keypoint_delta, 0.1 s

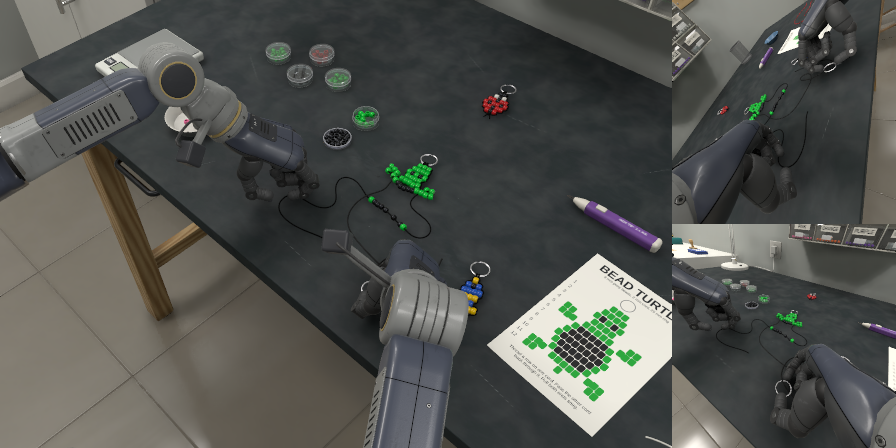R 16 703 513, -43 87 25, 51 0 86, 10, tips 18 29 107, 18 64 109, 6 44 67, -10 41 60, -21 40 55. L -104 703 672, -1 100 0, -100 -1 -2, 8, tips 17 -30 107, 18 -64 108, 6 -44 74, -10 -40 66, -22 -39 60. Camera 711, -3 75 66, 100 4 0

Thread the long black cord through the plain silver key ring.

R500500500505500509495500491t500502499i501495498m500500500r500500499l500500500 L500511501495499499504499500t500500500i500500501m500500500r500500500l500499500
